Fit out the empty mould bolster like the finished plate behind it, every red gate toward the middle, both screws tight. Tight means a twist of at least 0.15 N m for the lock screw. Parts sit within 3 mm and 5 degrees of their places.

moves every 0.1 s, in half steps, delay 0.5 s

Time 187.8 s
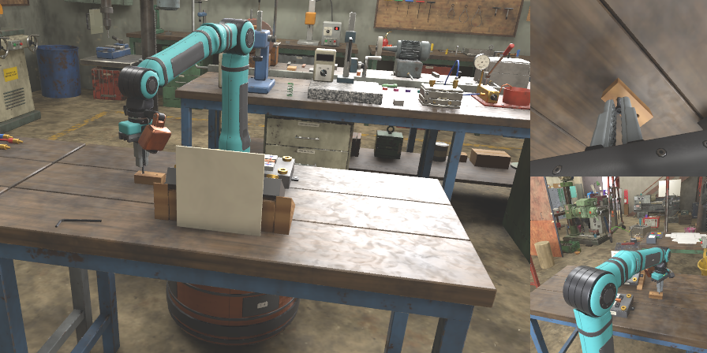C521 R422622562500600500565500576008

R645486586501462498500
R646488587501462498500
R641490584501462498500
R627490576501466498500
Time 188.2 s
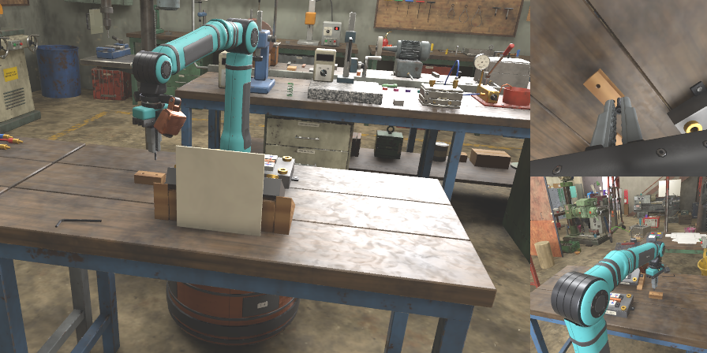C521 R432614568500600499558501582008

R609492567499470497500
R587498554501476496500
R568506542499482497500
R547520527501488498500
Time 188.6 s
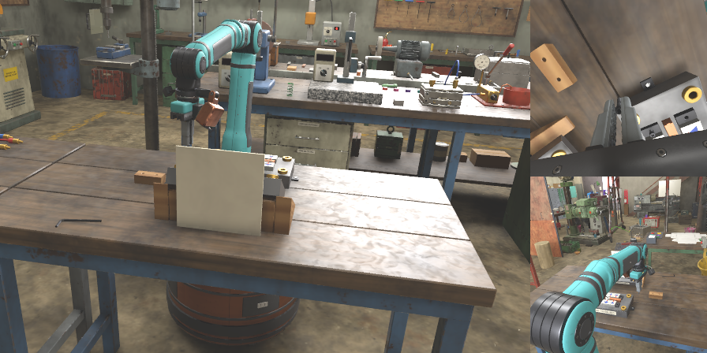C521 R455612581499600499540501592008

R529528517
R516526508501496498500
hold
hold
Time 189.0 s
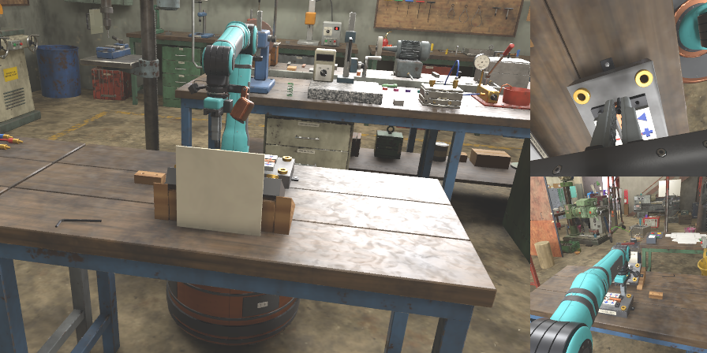C521 R473611593499600499523501597008

R501500503
hold
hold
R501506503
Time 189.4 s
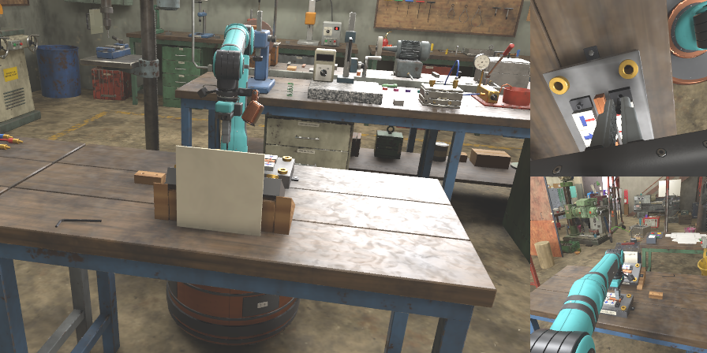C521 R480615596500600500517500598008

R502514501
R502518501
R502516501
R499514502
R499514502
R499520502
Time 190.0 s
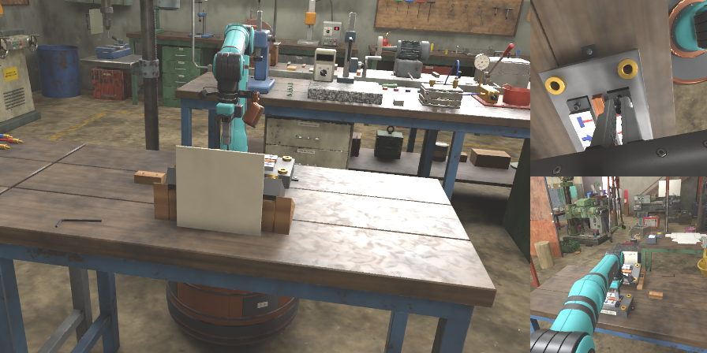C521 R480615596500600500517500599008

R501526503
R501526503
R502522501
R502512501
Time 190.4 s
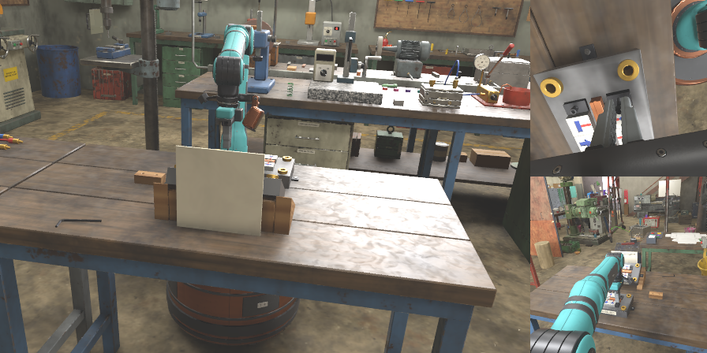C521 R480619596500600500517500599008

hold
hold
R501500503499500502510
R501500503499500502509
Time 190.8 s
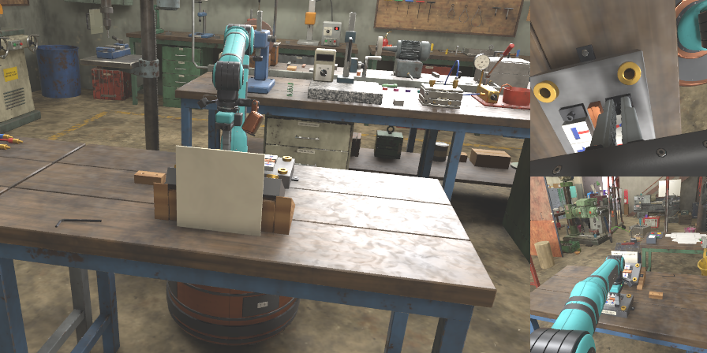C521 R480622596500600500517500599008

hold
R501498503500500500500
R500494500
R498472499
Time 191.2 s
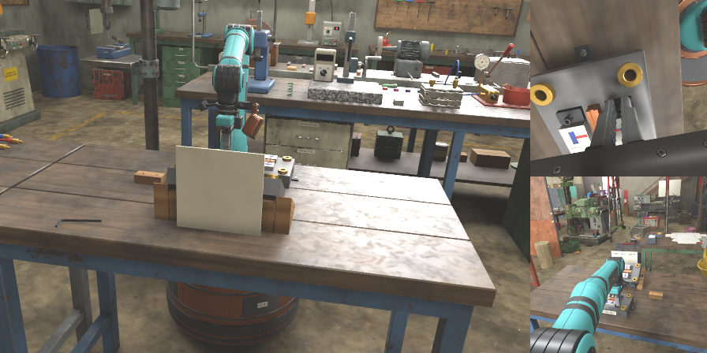C521 R480624596500600500517500599008

R496450495
R485440483
R470446465500498500503
R451466440500496500500
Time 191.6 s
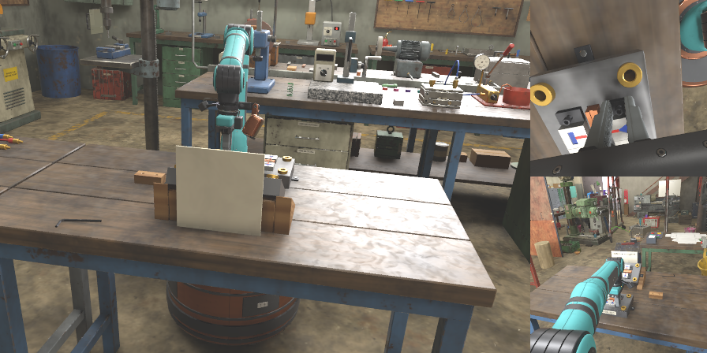C521 R480624596500600500517500599017

R436484420
R419498399500494500500
R407504384500494500500
R398508376499492502500
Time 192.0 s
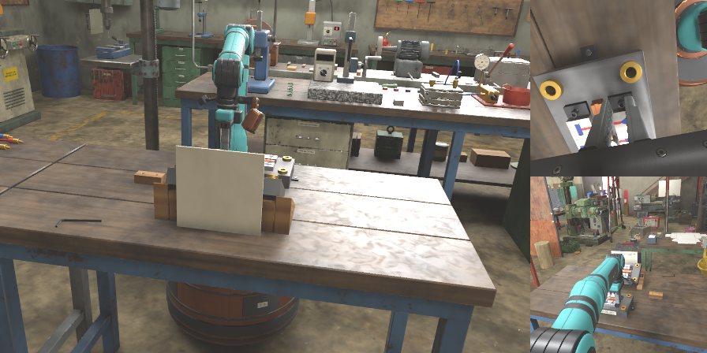C521 R479619595500600500517500599017

R394510371499492502500
R393510369499492502500
R393508369499494502500
R393508369499494502500
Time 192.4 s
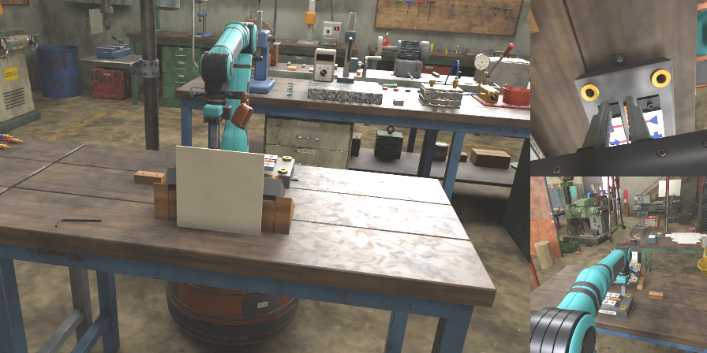C521 R470614584501600500515500599020

R394508371499492502500
R393508369499492502500
R394508371499492502500
R393508369499494502500
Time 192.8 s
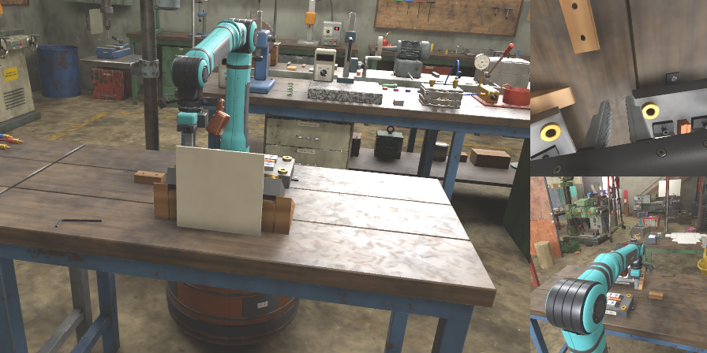C521 R454616563501600500510500599020

R394508371499494502500
R394508371499492502500
R399508374499492502500
R409508385499494502500
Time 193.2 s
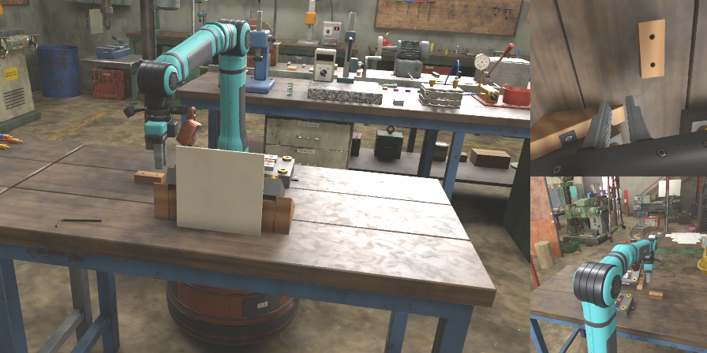C521 R436618542501600500507500600020

R422508401499494502500
R437510421
R449514439
R466524460
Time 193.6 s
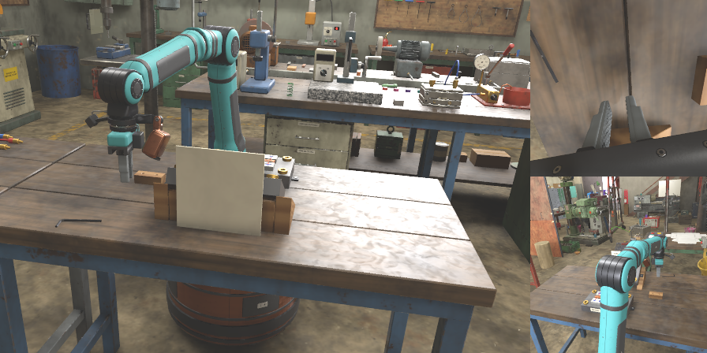C521 R419619520501600500503500600020

R481532475
R491526489500498500500
R498514496
hold
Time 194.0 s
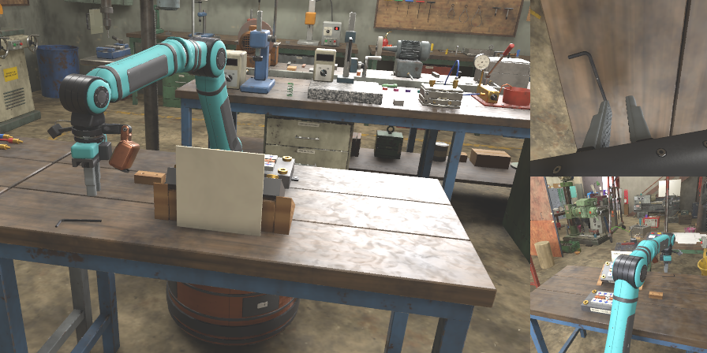C521 R405621503500600500499500600020

hold
hold
hold
hold
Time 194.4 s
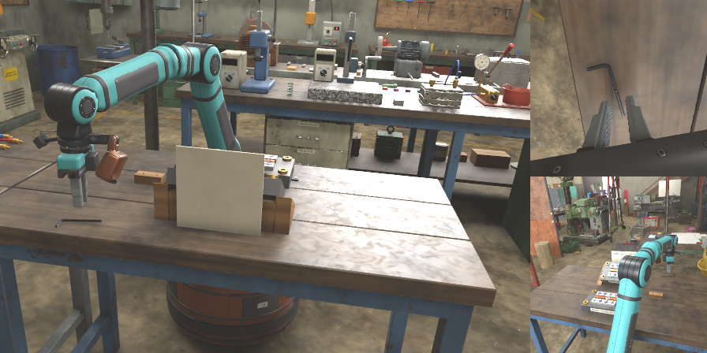C521 R401625497500600500499500600020

R500512500499498502500
R497528501499496502500
R497540501
R497542501
R500534500
R500526500
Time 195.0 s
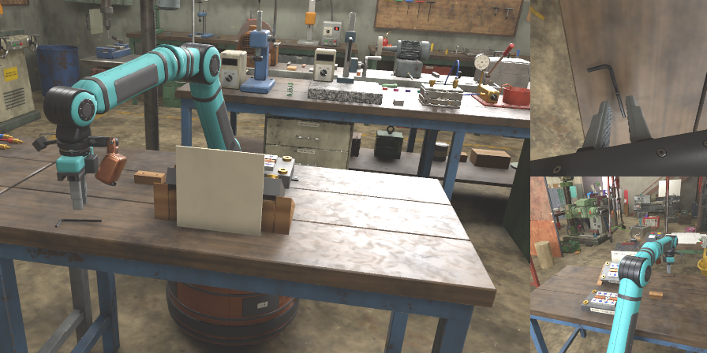C521 R401626497500600500498500600020

R502518501
R502512501
hold
R501502503
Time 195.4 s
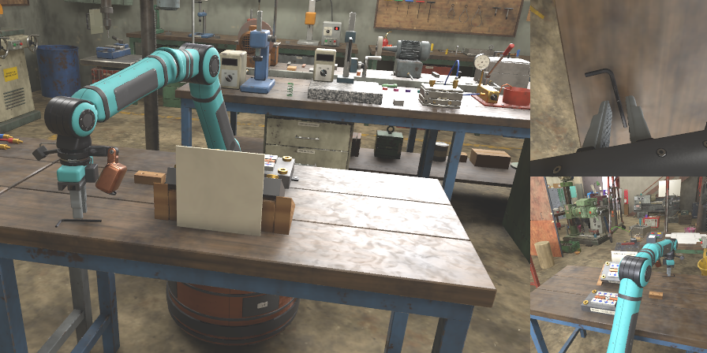C521 R400633497500600500496500600020

R501502503500500500480
hold
hold
hold
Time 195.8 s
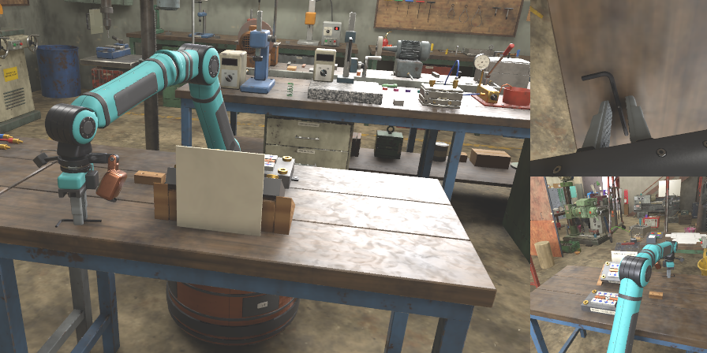C521 R400636497500600500496500600020

hold
hold
R502482501498500499500
R507462504498504496500
R519442518492516490500
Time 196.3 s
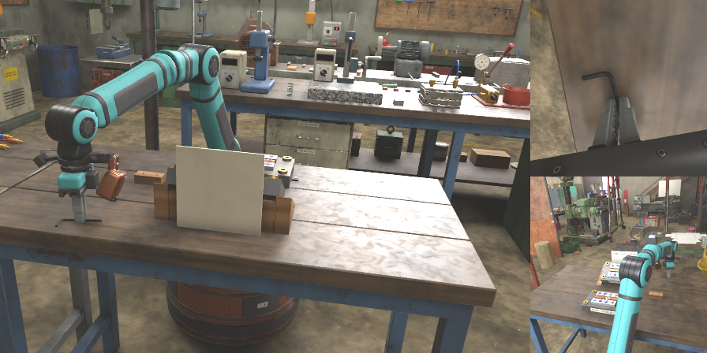C521 R400636497500600500496500600004

R537434535488530482500
R553446553484546474500
R566462564482556466500
R573474574483564457500
R580478578483568450500
R585478582487570445500
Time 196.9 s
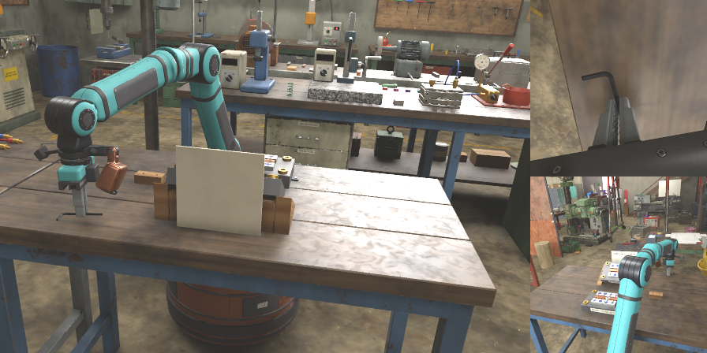C521 R402631498503600498501502600004

R585476584490570440500
R585476584494568438500
R585476584499566434500
R585474584501562431500
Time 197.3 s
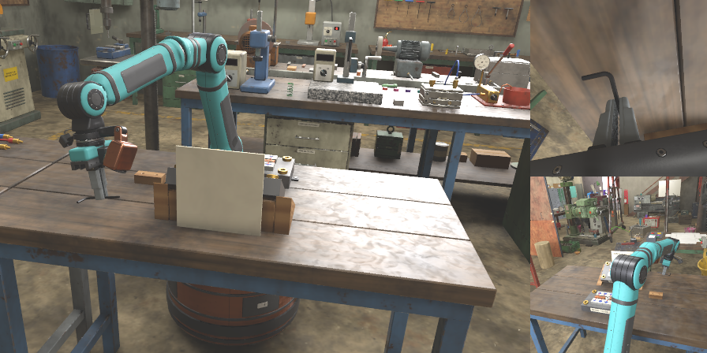C521 R410625506516598487527508596004

R585474584505558428500
R584472586509554426500
R584472586513550424500
R583472588514546422500
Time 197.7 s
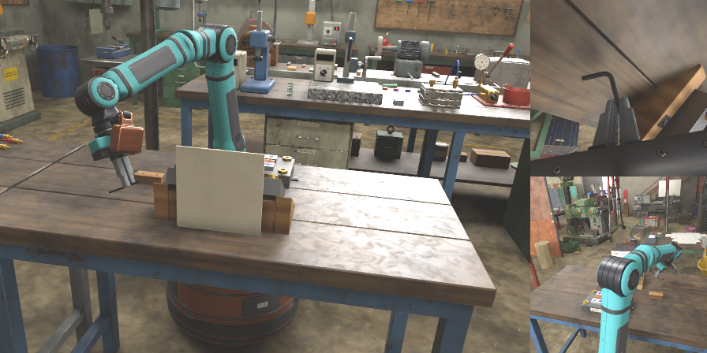C521 R426621521540586468567497574004

R583472588516542419500
R583472588519538419500
R580470588523532416500
R579470587523526416500
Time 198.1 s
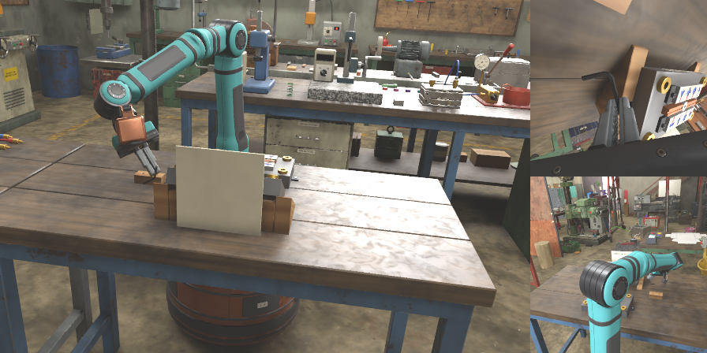C521 R439617534558567454580465548004

R575472585522520418500
R567474576521514427500
R559478566519510436500
R548486557517506446500
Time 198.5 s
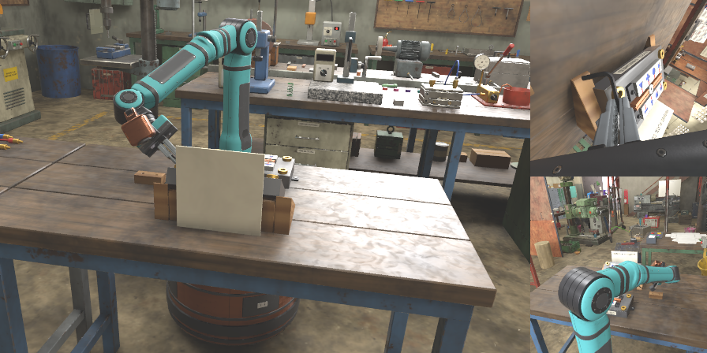C521 R452613548570543443564428525004

R542496548514504454500
R530512537509502465500
R520524523507500476500
R510522514
